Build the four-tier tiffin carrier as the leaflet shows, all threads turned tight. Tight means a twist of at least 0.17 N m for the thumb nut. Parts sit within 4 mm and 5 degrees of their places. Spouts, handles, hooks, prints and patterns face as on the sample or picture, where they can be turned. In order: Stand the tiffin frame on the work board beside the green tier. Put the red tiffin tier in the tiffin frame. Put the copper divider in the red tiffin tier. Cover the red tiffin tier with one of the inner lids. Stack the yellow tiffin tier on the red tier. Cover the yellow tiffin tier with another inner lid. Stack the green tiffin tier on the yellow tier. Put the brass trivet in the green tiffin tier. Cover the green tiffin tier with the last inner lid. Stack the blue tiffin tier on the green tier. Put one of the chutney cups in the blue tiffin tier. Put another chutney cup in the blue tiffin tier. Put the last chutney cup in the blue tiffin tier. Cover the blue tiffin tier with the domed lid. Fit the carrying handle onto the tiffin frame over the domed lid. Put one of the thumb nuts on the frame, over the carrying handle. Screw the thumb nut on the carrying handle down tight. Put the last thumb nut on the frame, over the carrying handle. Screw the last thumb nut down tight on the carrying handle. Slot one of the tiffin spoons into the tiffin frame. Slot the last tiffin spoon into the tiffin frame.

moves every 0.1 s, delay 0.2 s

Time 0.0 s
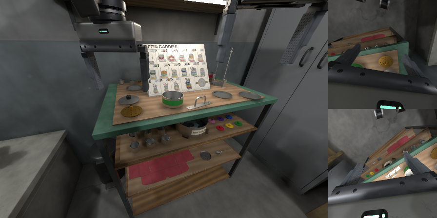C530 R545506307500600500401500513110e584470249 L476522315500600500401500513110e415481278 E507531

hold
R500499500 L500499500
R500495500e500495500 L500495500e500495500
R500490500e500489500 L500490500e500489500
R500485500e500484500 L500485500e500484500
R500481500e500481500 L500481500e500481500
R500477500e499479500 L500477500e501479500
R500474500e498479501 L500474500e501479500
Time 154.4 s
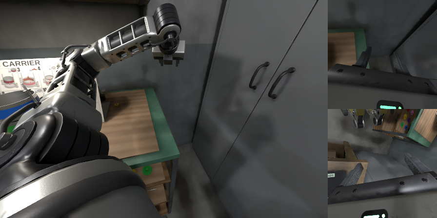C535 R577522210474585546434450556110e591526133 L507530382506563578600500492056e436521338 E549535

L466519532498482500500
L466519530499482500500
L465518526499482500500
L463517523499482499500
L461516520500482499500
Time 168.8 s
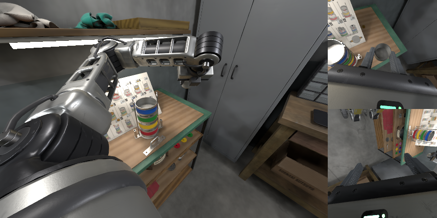C535 R577522210475585546434450556110e591526133 L528544364499567574600500502039e460515344 E549535

B499500504
B501500514
B500500527
L498500500 B500500541
B500500552
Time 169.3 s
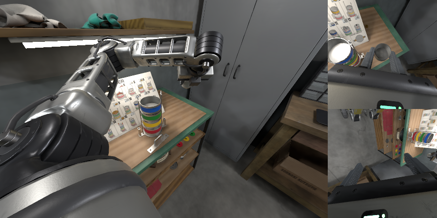C535 R577522210474585546434450556110e590526133 L527544364498567574600500502039e459515343 E549535

R500500502 B500500561
B499500567
L499500500 B499500571
B500500573
B500500571
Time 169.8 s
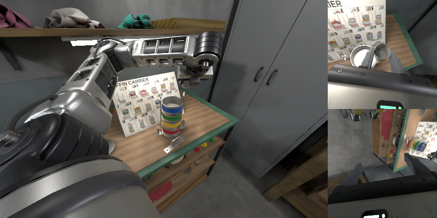C535 R577522210474585546434450556110e591526133 L527544364499567574600500502039e459515343 E549535

B500500567
B500500560
B500500551
B500500539
B500500527
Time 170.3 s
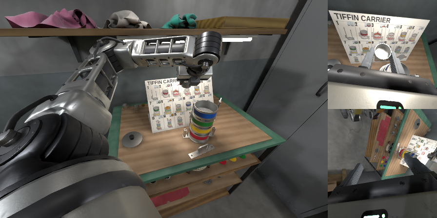C535 R577522210474585546434450556110e591526133 L527544364499567574600500502039e459515343 E549535

R500500499 L501500499 B500500514
R500500498 L502500499
hold
hold
hold
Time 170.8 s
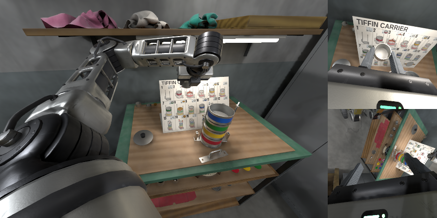C535 R577522210475585546434450556110e591526133 L527544364499567574600500502039e460515343 E549535

L501500500
L508501498e508494499
L518501496e516487498
L532502493500501500500e530482496
L543503490500502500500e541483494
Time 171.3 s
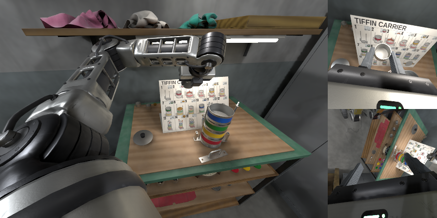C535 R577522209475585546434450556110e591526133 L530544363499567574600500502039e461514343 E549535

L549504488500502500500
L551504488500502500500
L551504489500502500500
L549503489500502499500
L544503490500502499500
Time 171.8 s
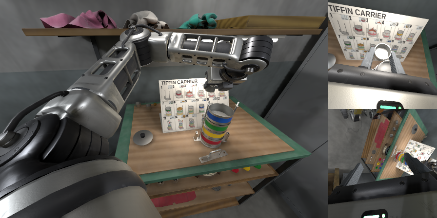C535 R577522209475585546434450556110e591526133 L555546357500567574600500500039e484508339 E549535

L538503491500502500500
L527502494
L516502496
L507500499
hold
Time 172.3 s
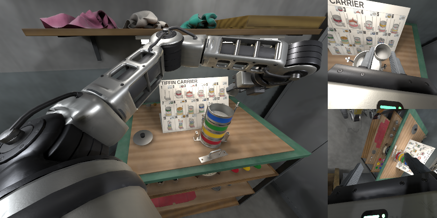C535 R577522209475585546434450556110e590526133 L575548352502567574600500497039e504509331 E549535

hold
L499500500
L498500500
L492501500
L484502500501500500500
L477504501
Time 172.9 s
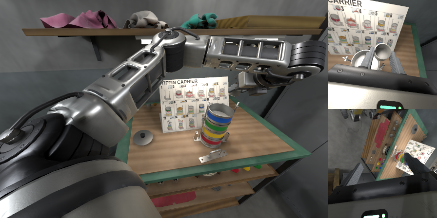C535 R577522209475585546434450556110e591526133 L576548352502567574600500497039e505509331 E549535

L474506501501500500500
L482509500
L493512500500500500500e495502503
L499520500e500505502
L500527500
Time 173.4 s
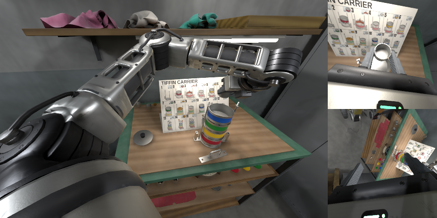C535 R577521209475585546434450556110e591526133 L565551352503566575600500497039e496510336 E549535

L500532500
L500533500
L500530499
L500524499
L500516500
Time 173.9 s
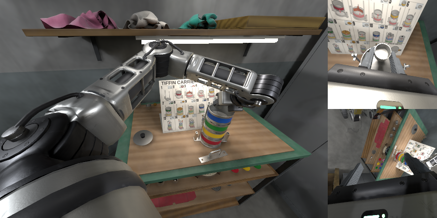C535 R577522209475585546434450556110e590526133 L565566353503566575600500497039e497516337 E549535

L500510500
L500505500
hold
hold
L500501500500500500510
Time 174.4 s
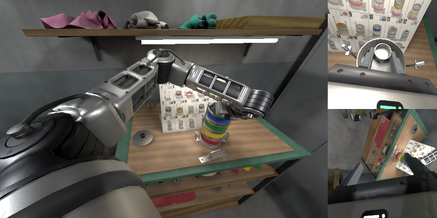C535 R577522209475585546434450556110e591527133 L565574352503566575600500497039e499520337 E549535

L500501500500500500508
hold
hold
L500496496
L500490490
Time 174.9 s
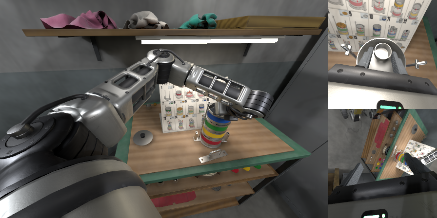C535 R577522209475585546434450556110e590526133 L565575352503566575600500497047e499521337 E549535

L498480481498500500500
L493470473494500500500e495481498
L485464472490501499470e485472499
L474464479486501498500e470467502
L464472491486500499500e458477507
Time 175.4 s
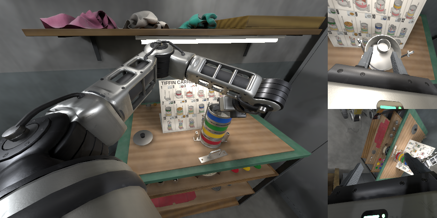C535 R577522209474585546434450556110e590526133 L563564343503570571600499496042e498515337 E549535

L456485505488499500500e450495512
L452498517492498500500e447506512
L453507524496498500500e448511509
L454512527498498501500
L454513529499498501500
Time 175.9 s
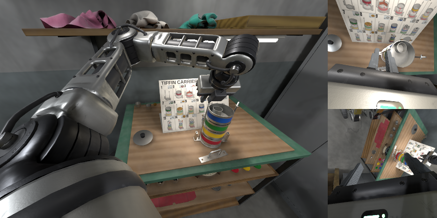C535 R577522209474585546434450556110e591526133 L541555344504583556600496497017e475508341 E549535

L454514529500498501500
L455514529500498501500
L455513528499497501500
L455513528
L455514529500498501500
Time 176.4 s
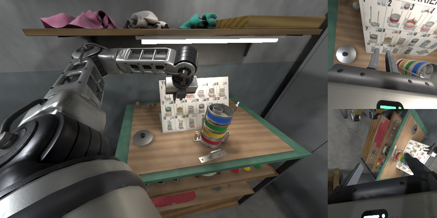C535 R577522209474585546434450556110e591526133 L515562360501584554600498501017e446519341 E549535

L455514529500498501500
L458514531499498501500
L460515533499498501500
L463517536499498501500
L466519538499498500500
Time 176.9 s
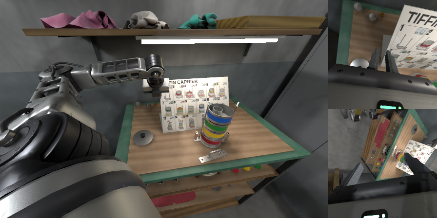C535 R577522209474585546434450556110e591526133 L491570377498585553600499505017e424530332 E549535

L470520540498498500500
L473521542498498500500
L476522543498498500500
L477522543498498500500
L477522543498498499500
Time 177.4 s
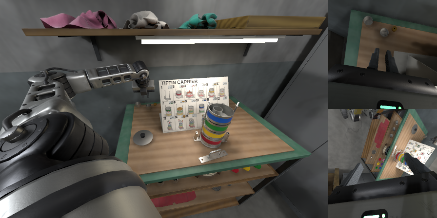C535 R577522209475585546434450556110e591526133 L473581399496587549600500509017e418533328 E549535

L478522544497498499500
L479521542498498500500e527494518
Re499499500 L482519538498498500500e530494518
L486514530
L492508520
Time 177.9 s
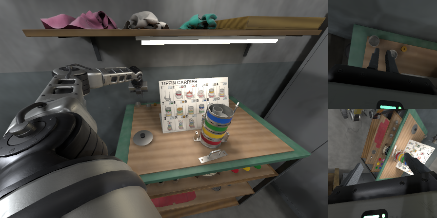C535 R577522209475585546434450556110e590527133 L460594423494589544599500512017e428532335 E549535

L497505510
hold
L501500501
hold
hold
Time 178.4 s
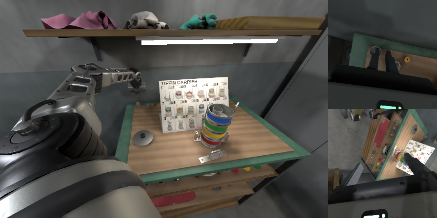C535 R577522209475585546434450556110e590527133 L457597430494590544599500513017e437532340 E549535

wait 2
L501500500
hold
L500500500499499500500
hold
L500500500500500500500
L500502500
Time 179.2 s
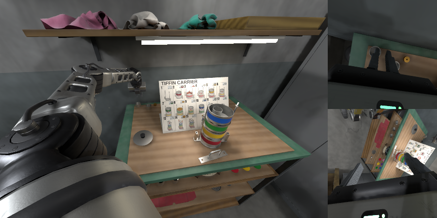C535 R577522209475585546434450556110e590527133 L457597431494590543599500514017e438532340 E549535

L500510499
L500519498
L500530498
L500536498
L500530499
